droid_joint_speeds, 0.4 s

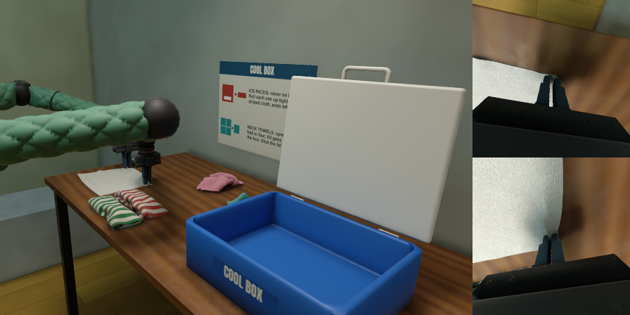R joints 103 38 -113 104 -83 73 -16, 771 -140 15, -1 0 -100, 98 -19 -1, 4. L joints 99 32 -108 93 97 -76 -42, 838 105 15, 0 0 -100, 98 -19 0, 8. Torso joints 532. Camera -76 -1317 525, 74 61 -27, 64 -77 3

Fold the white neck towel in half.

[0.00, 0.01, 0.00, 0.02, -0.01, 0.00, 0.01, 0.95, 0.00, 0.00, 0.00, 0.00, 0.00, 0.00, 0.00, 0.95, 0.000]
